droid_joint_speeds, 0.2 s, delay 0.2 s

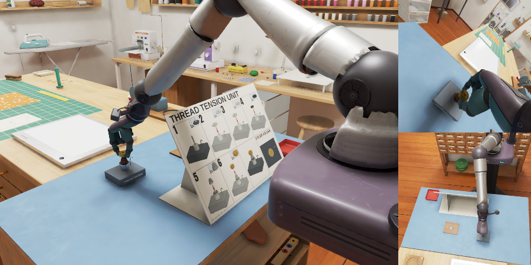R joints 14 67 19 72 -44 9 22, 723 3 90, -2 -2 -100, 99 14 -2, 10, tips 14 30 123, 15 66 125, 6 45 63, -10 42 57, -22 41 51. Torso joints 855. Base. Camera -49 541 546, 60 -70 -39, -76 -65 -1

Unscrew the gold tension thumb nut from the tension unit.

[0.19, 0.73, 1.16, -0.82, 0.17, 1.42, -2.40, 1.00, 0.003, 0.007, -0.002, 0.000, 0.000, 0.000, 0.000, 0.000, 0.000, 0.000, 0.000, 0.000, 0.000, 0.000, 0.000, 0.001, 0.000, 0.000, 0.00]
